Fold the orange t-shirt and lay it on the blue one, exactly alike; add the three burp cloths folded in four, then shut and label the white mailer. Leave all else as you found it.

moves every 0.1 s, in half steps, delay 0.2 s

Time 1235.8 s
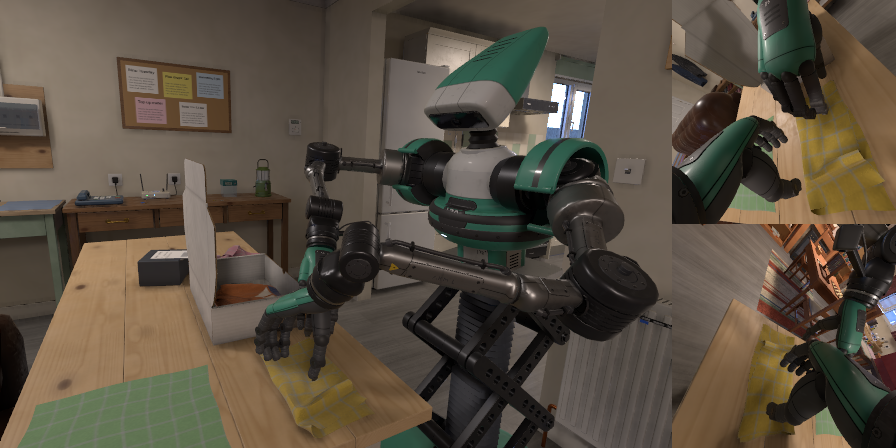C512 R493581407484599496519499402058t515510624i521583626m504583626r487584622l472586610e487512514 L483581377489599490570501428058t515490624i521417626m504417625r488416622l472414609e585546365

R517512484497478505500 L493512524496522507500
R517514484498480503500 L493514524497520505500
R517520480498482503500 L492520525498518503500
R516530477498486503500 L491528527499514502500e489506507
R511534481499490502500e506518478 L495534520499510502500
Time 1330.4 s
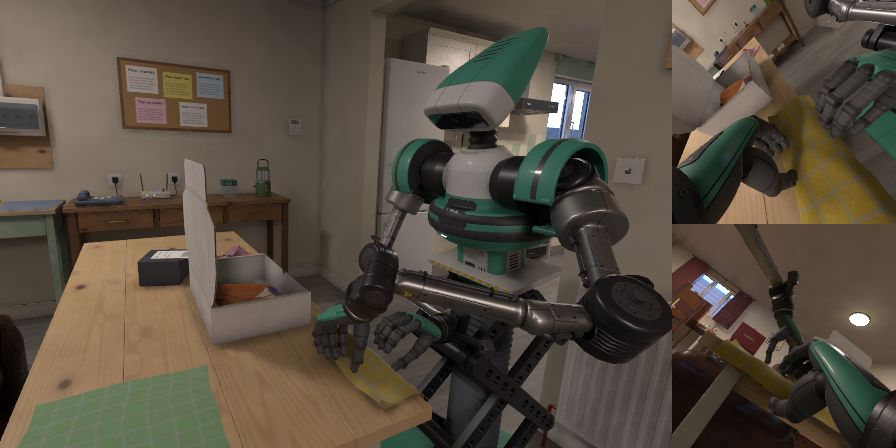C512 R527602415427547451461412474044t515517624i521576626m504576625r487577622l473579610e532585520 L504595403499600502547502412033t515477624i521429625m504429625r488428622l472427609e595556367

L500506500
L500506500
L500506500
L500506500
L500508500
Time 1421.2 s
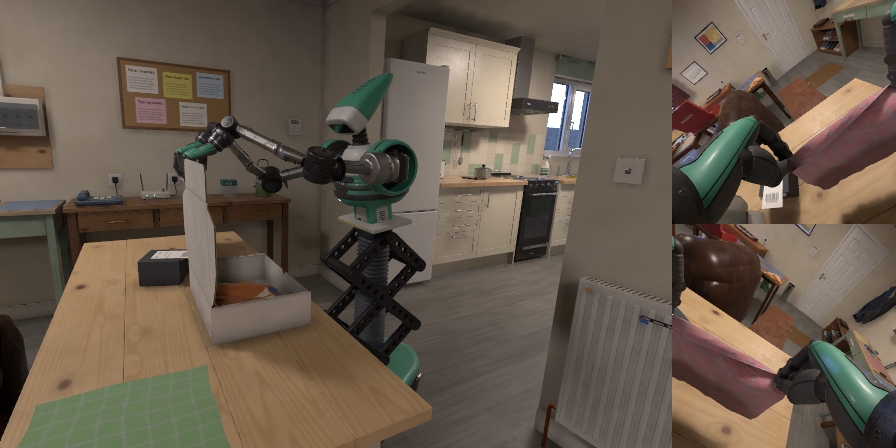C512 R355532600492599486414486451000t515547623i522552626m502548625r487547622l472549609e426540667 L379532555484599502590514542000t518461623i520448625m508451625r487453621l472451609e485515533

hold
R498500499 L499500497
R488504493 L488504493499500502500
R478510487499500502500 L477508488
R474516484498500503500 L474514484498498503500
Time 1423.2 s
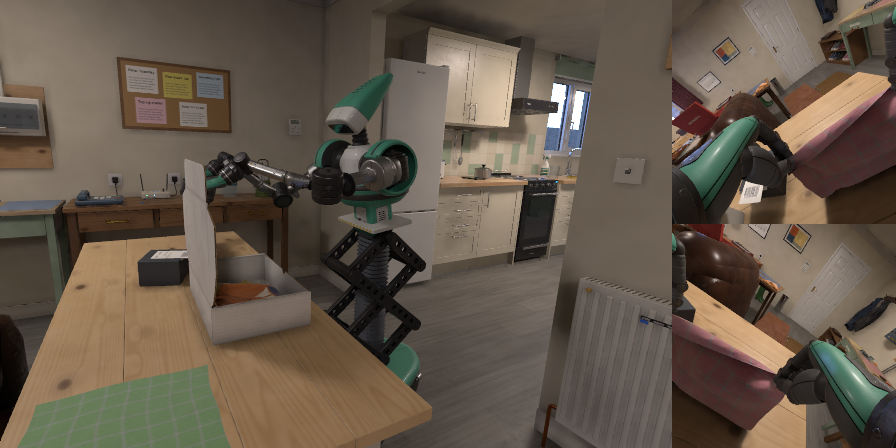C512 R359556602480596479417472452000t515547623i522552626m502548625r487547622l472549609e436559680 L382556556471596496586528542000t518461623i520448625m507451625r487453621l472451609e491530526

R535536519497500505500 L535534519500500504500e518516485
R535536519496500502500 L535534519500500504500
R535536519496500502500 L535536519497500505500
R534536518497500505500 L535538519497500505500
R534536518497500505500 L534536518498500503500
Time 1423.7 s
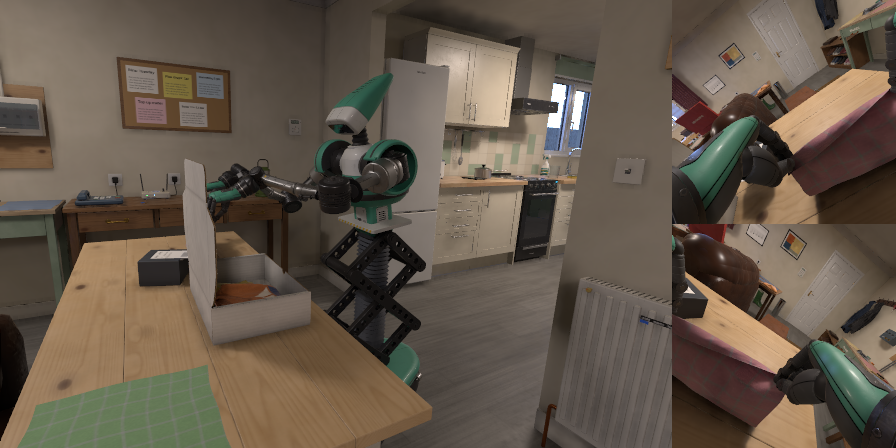C512 R369567607476594476418467453000t515547623i522552626m502548625r487547622l472549609e446567690 L393567562466594494585534541000t518461623i520448625m507451625r487453621l472451609e497536521

R534534518498500503500 L534534518498500503500
R534534518498500503500 L534534518497502505500
R532534517497500505500 L532534517497502505500
R532534517497498505500 L532534517498500503500e513516498
R529532518498500503500 L531532519498500503500e510514499
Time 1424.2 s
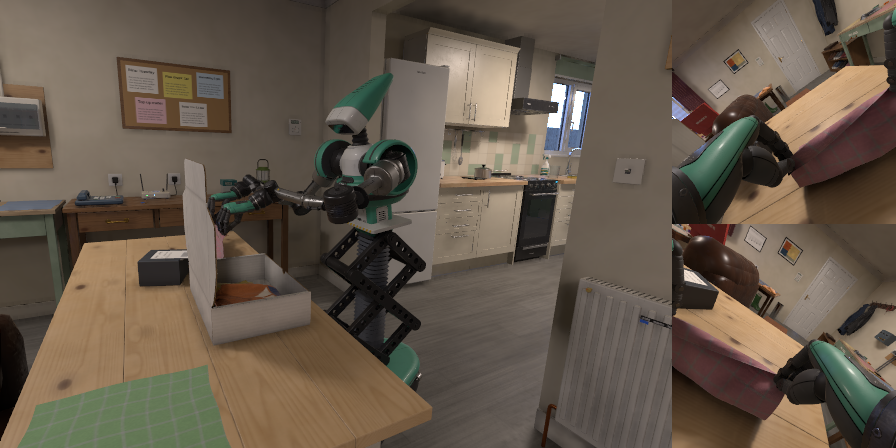C512 R378577612471592473420461455000t515547623i522552626m502548625r487547622l472549609e457571700 L402577566461592491583539540000t518461623i520448625m507451625r487453621l472451609e502543519

R530532516498500503500 L530532516498500503500e512516500
R530532516498500503500 L530530516498500503500e512518500
R528528515498500503500 L528528515497500505500e511518502
R527528514498500503500 L527528514e511518502
R527526514498500503500 L527526514498500503500e511516502
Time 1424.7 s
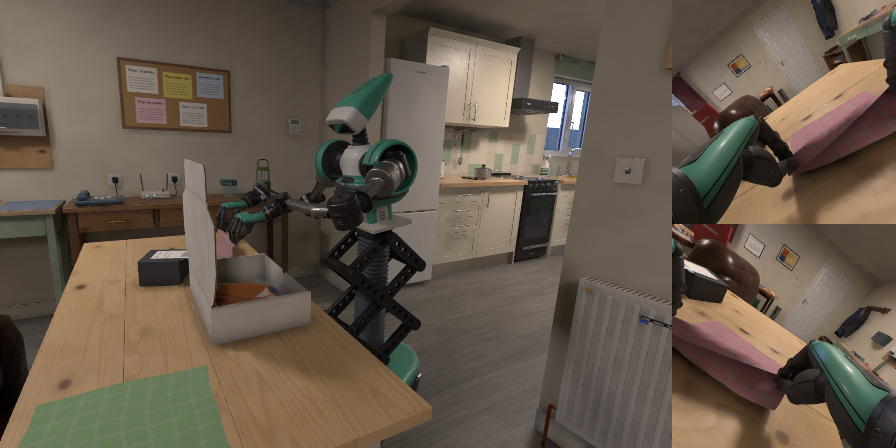C512 R386586616467590471422457455000t515547623i522552626m502548625r487547622l472549609e468574707 L410585571458590490581543539000t518461623i520448625m507451625r487453621l472451609e505547519

R527524514498500503500 L526524516498500503500
R525522513497500505500 L524522515498500503500
R523520512497500505500 L523520512499500506500
R522518511497500505500 L523518512497500505500
R519514511497500505500 L522514511497500505500
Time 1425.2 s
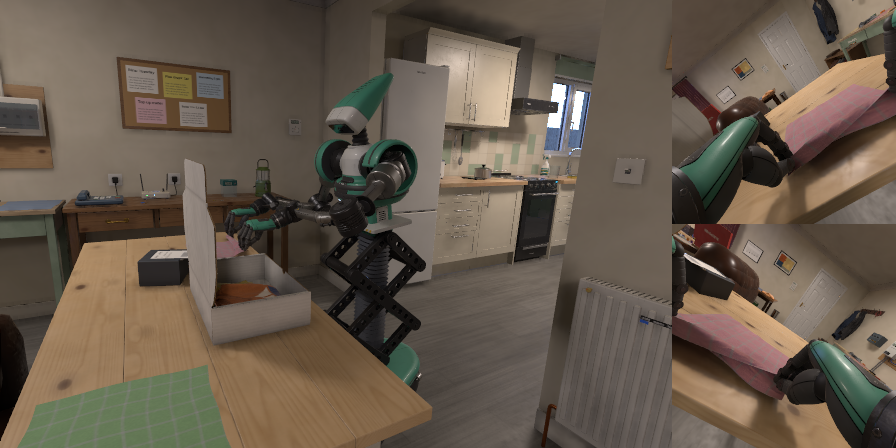C512 R393592619464588469424453456000t515547623i522552626m502548625r487547622l472549609e479575712 L417592574454588488580547538000t518461623i520448625m507451625r487453621l472451609e508552520

R512508507 L514508508
R505502503
R500500500
hold
hold
hold
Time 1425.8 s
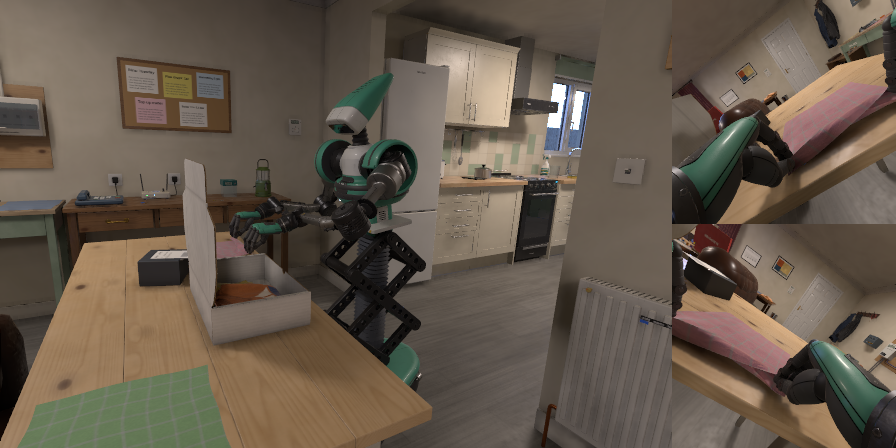C512 R396595621461586468425450457000t515547623i522552626m502548625r487547622l472549609e486576713 L420595576451586486578550537000t518461623i520448625m507451625r487453621l472451609e510555520

R500496500t504527485i497480491m503492496r500502500l499502501 L500498500t502471485i500516492m497508495r500498501l500498500
Rt502508495i499495497m502503498r500508500l498510501 L500496500t499488495i501502498m497497499r500491501l498491501
R502494501t500485501i500513501m500517501r500517501l499521501 L500494500t498509501i501487501m498483501r499481501l499480501
R503494502t499476502i500516500m500520501r500518500l500522500 L503494499t498517502i502484501m500477502r499479500l500478500
R503494502t498472502i500515499m501517500r500518500l502515499 L504494500t498522502i501482500m500481501r500485500l501485499
R505496503t499484501i499510499m501510499l501507499 L505494503t499513501i501490500r501492499l501493499
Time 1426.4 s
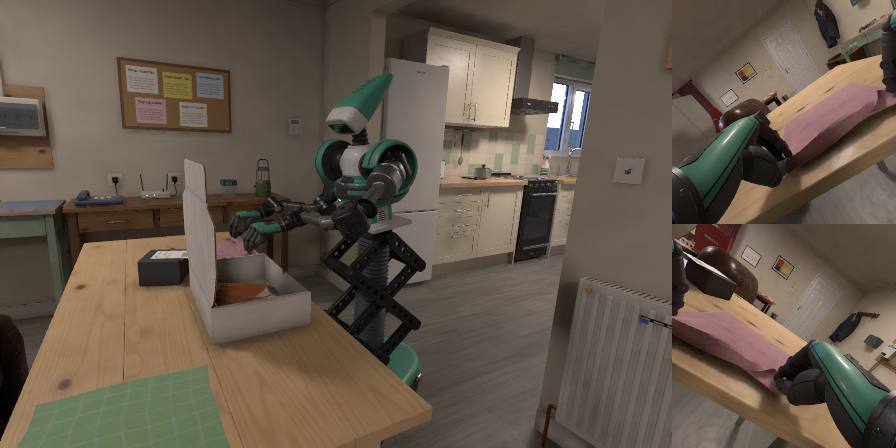C512 R396594621461586468425450457000t517546622i522555626m504553625r487554622l471558610e486575713 L420594576451586486578550537000t517459622i520444625m504447624r487445622l471443610e510555520

R509494505t500495500l501502499 L509494505t500504500i500496500m500497500
R511494505m500502500 L510494506l501499500
R513490506 L512492507i500501500r500499500e497494498
R512488507 L513488506
R510482506 L511480505
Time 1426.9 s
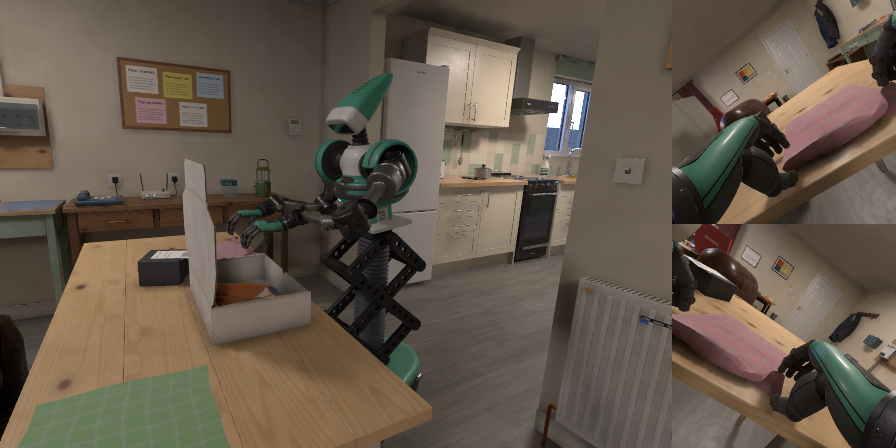C512 R398593622461586468425450457034t515522624i521571626m504571625r487572622l472573609e488575715 L422593577451586486578550537035t515478624i521428625m504429625r488429621l472427609e510555520

R510474503 L509474505
R503466502 L503466502
R498462499 L498462499
R498474499 L498474499
hold
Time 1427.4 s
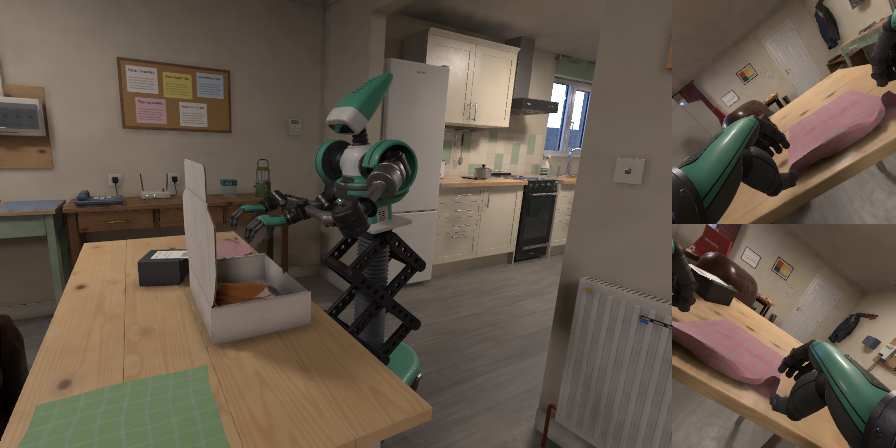C512 R401587624461586468425450457034t515522624i521571626m504571625r487572622l472573609e488573717 L424587578451586486578550537034t515478624i521429625m504429625r487428621l473427609e510553519

L500500500
hold
R498498499 L498500499
R493494496503502495500 L491494495503500495500
R486490492506502490500 L483490490506500490500
R480488490508502486500 L478488487507502485500e491478495
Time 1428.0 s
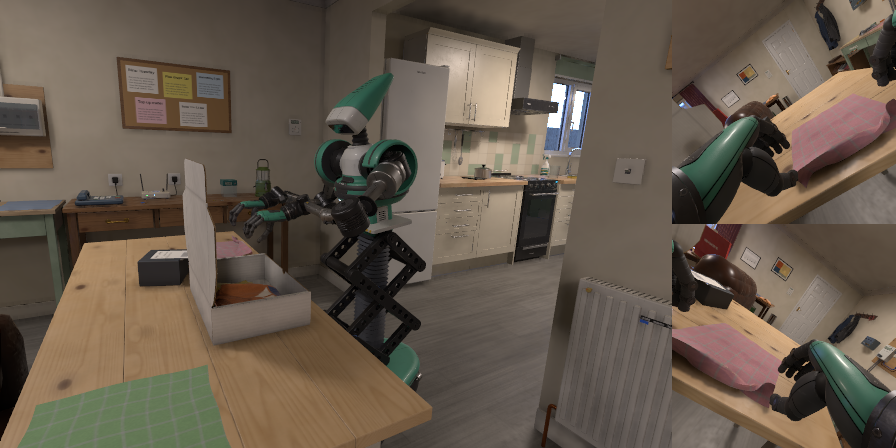C512 R400584623461586468425450457034t515522624i521571626m504571625r487572622l472573609e486572717 L424584578451586486578550537034t515478624i521429625m504429625r487428621l473427609e509552519

R477488488509504485500 L474490484508502484500e490476494
R475490487510504483500 L471490482509502482500
R472494485511504481500 L469494481509504482500
R468496483511504481500 L466496479510504480500
R468498483511504481500 L464498478510502480500
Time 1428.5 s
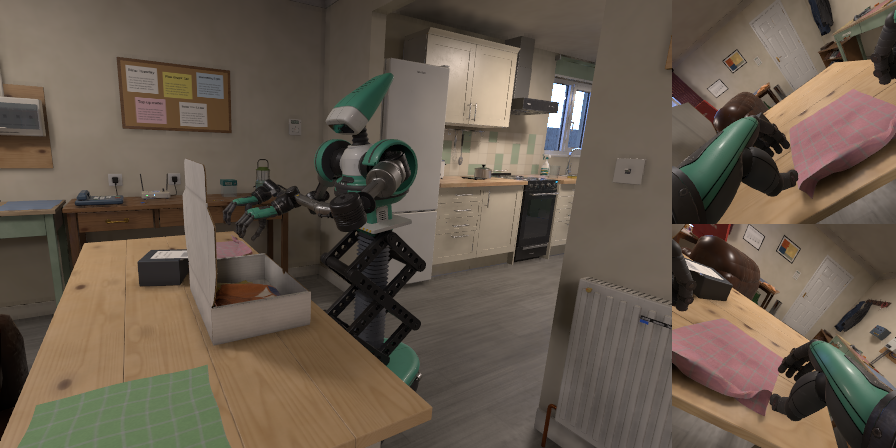C512 R395581621472593475418464456034t515522624i521571626m504571625r487572622l472573609e472572712 L418581574464593493585536539034t515478624i521429625m504429625r487428621l473427609e507547518

R468502483511504481500 L464502478508502479500
R466506482511504481500 L464508478508502479500
R466512482510504483500 L465512481507500481500
R471516482509504485500 L466514482505500484500e478488513
R474518484508502486500 L471516482506502487500e481488512
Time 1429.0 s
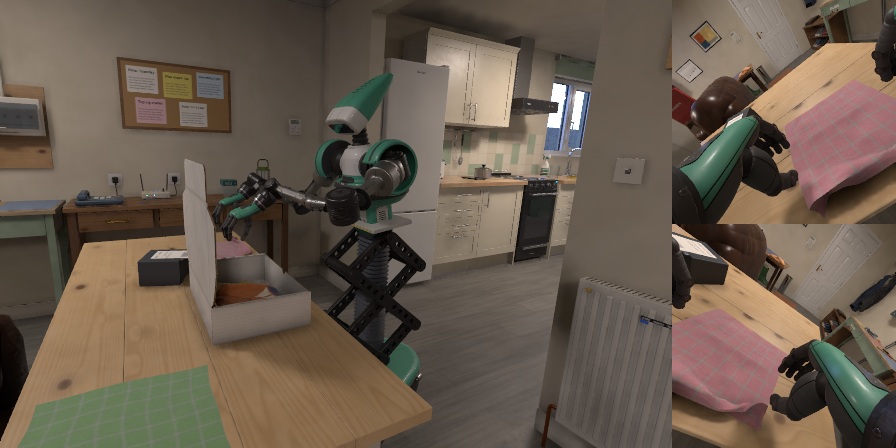C512 R387582617490598486411485457034t515522624i521571626m504571625r487572622l472573609e456571701 L409582569483599501591515539034t515478624i521429625m504429625r487428621l473427609e503544519

R478514487507502488500 L476516485505502489500
R486508492 L487510490502500492500
L497502498
hold
hold
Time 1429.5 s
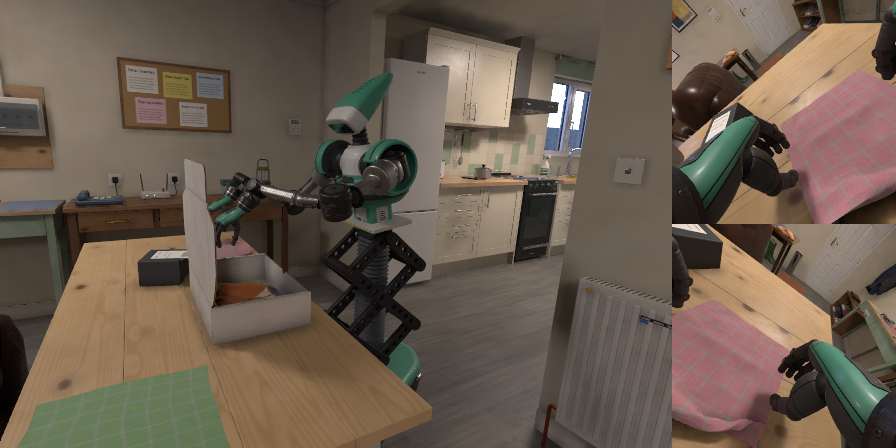C512 R381586613502600493409499458034t515522624i521571626m504571625r487572622l472573609e449569691 L402587565496600506592502538034t515478624i521429625m504429625r487428621l473427609e498542523

hold
hold
hold
R501510503502500501500 L500510500
R500522504502502501500 L500522500498500499500
R500530504502502501500 L499530502
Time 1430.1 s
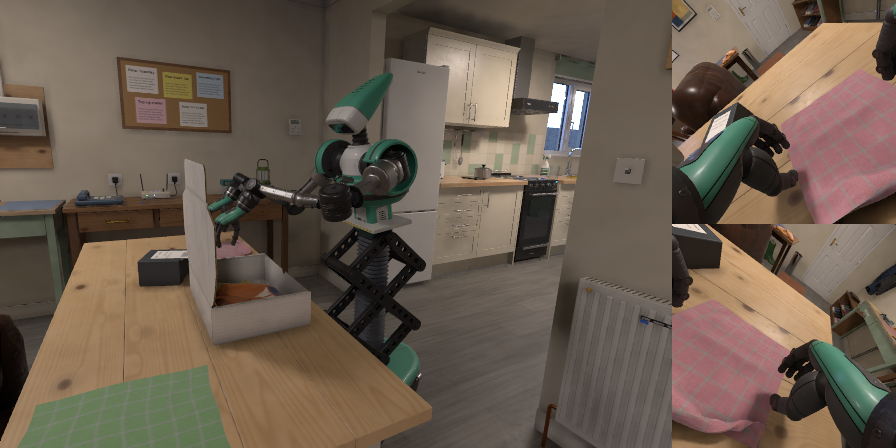C512 R381587613501600493409498458034t515522624i521571626m504571625r487572622l472573609e449569691 L402587565496600506592502539034t515478624i521429625m504429625r487428621l473427609e498542523

R501532505504502500500 L499532502496500500500
R501528505 L499530502
R501524503502502501500 L499524502498500499500
R501514503 L502514501
hold
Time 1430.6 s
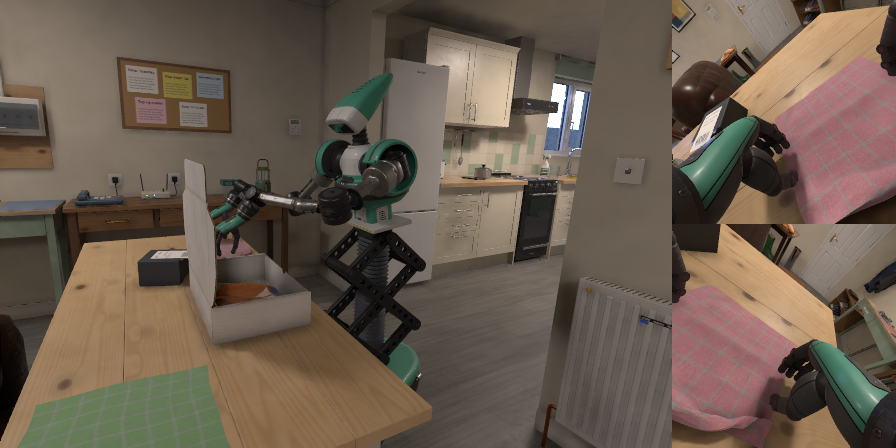C512 R381594615500600496408499460034t515522624i521571626m504571625r487572622l472573609e451571692 L402595566496600503592502539034t515478624i521429625m504429625r487428621l473427609e498545525

R500500500 L500500500
hold
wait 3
R500502500 L500502500
R500504500 L500506500
R500506500 L500506500
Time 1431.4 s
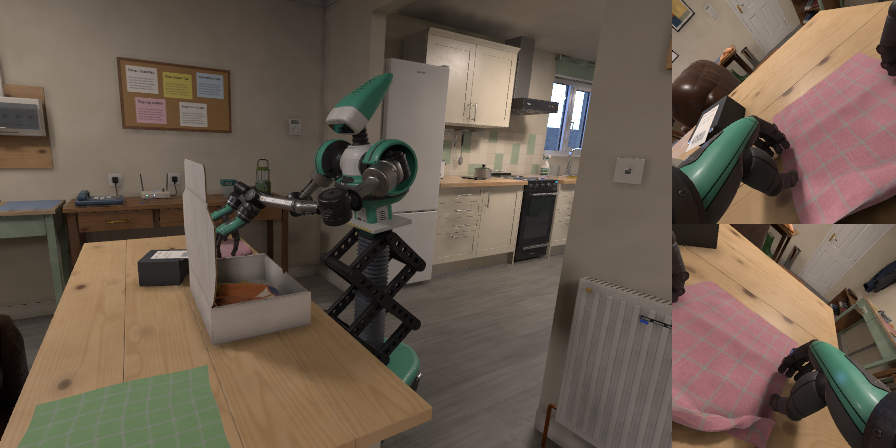C512 R381596615500600496408498460034t515522624i521571626m504571625r487572622l472573609e452571692 L402596566497600503592502539034t515478624i521429625m504429625r487428621l473427609e498546525

R500506500 L500506500
R503506499 L502506501
R501506498 L502508501
R500508500
hold
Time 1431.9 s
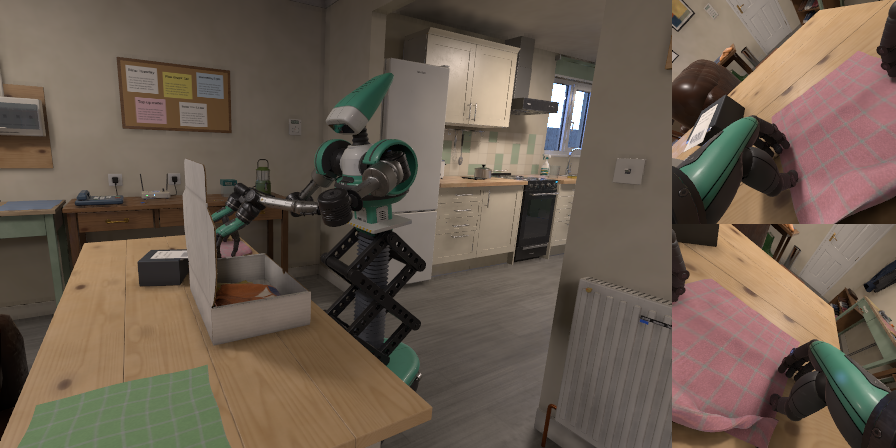C512 R381597615500600496408498460034t515522624i521571626m504571625r487572622l472573609e453572692 L402597566497600503592502539034t515478624i521429625m504429625r487428621l473427609e498546526

Lm500501500
hold
Rt500500501
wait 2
Rt500505500i500494500m500496500r500494500l500495500 Lt500496500i500505500m500505500r500504500l500505500
Rt500506500
Ri500494500m500496501r500494500l500495500 Li500505500m500505500r500505500l500505500
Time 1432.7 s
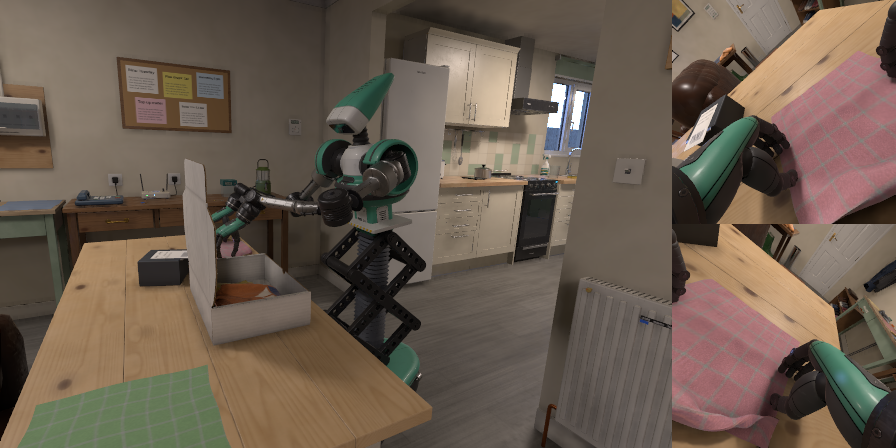C512 R381597615500600496408498460033t515523625i521571626m504571625r487572622l472573609e453572692 L402597566497600503592502539033t515477624i521429625m504429625r487428621l473427609e498546526

R498508499t500506500i500494500m500496501r500494499l500495500 Lt501495500i500505500m500505500r500505500l500505500
Rt500506500i500494500m500495500r500494500l500495500 Li500505500m500505500l500505500
Rt500506500i500494500m500494500r500494500l500495500 Lt501495500i500505500m500505500r500504500l500505500
Rt500506500i500494500m500494500r500495500l500496500 Lt500495500i500505500m500505500r500505500l500505500
Rt500507500i500494500m500495500r500494500l500496500 Lt500495500i500505500m500505500l500505500
